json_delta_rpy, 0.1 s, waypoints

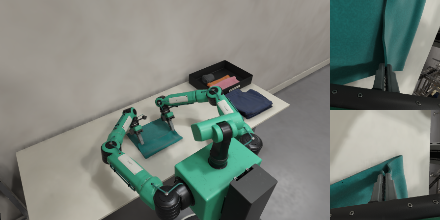R 599 -157 891, -62 1 -79, -79 1 62, 4. L 618 79 891, -61 0 -79, -79 0 61, 3. Base. Camera -321 503 2039, 63 -42 -65, -57 -82 -3

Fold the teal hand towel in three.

{"right": {"position": {"x": 3.3, "y": -0.3, "z": -7.1}, "rotation": {"roll": 0.1, "pitch": 1.7, "yaw": 0.1}}, "left": {"position": {"x": 4.6, "y": -0.3, "z": -7.9}, "rotation": {"roll": 0.0, "pitch": 1.7, "yaw": 0.0}, "grip": 0.05}, "base": {"forward": -0.3, "left": -0.3, "turn_left": -0.1}}
